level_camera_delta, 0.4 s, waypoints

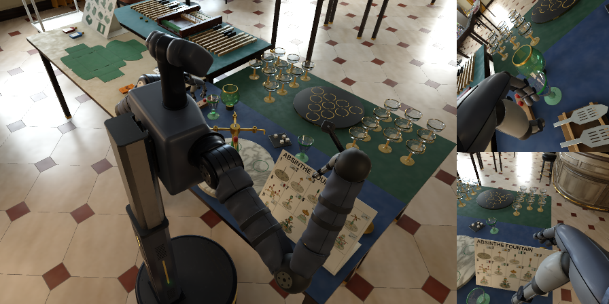R 300 672 635, -28 87 42, 84 0 55, 96, tips 15 -12 123, 21 106 124, 4 106 125, -13 107 122, -28 104 102. L -139 1016 1454, 1 100 1, -77 1 -64, 30, tips 15 -25 125, 24 -69 126, 7 -69 126, -10 -40 66, -21 -39 60. Base. Camera 1193, 1 70 72, 100 -2 0

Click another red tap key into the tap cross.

R500500500t500500500i500500500m500500500r500500500l500500500 L468563595500445501500t500501500r500500499l500500500 B500500500
